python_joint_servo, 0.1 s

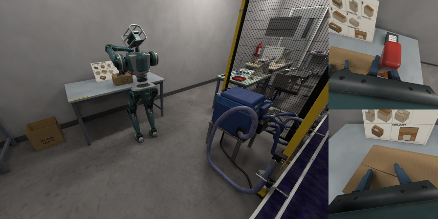R joints 66 10 -90 95 -162 60 67, 509 128 894, 67 44 -60, 55 -84 0, 60. L joints 113 5 -99 95 -115 80 97, 523 -65 1100, 72 -3 -69, 3 -100 8, 22. Torso joints 386. Base. Camera -1573 642 1503, 73 -46 -51, -53 -85 0
right.servo_j([1.146, 0.167, -1.564, 1.663, -2.820, 1.046, 1.162])
right.gripper.move(0.060)
left.servo_j([1.964, 0.096, -1.723, 1.661, -2.000, 1.395, 1.702])
left.gripper.move(0.022)
torso.move(0.386)
base.move(0.000, 0.000, 0.000)

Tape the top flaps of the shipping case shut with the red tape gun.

right.servo_j([1.143, 0.162, -1.573, 1.644, -2.802, 1.045, 1.154])
left.servo_j([1.980, 0.121, -1.705, 1.669, -1.979, 1.404, 1.679])
left.gripper.move(0.000)
